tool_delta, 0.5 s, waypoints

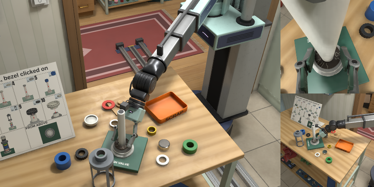R -56 956 824, -35 67 -66, -88 0 47, 52. Camera 1021, 1 66 75, 100 -1 0

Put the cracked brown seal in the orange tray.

R627496375503500498493
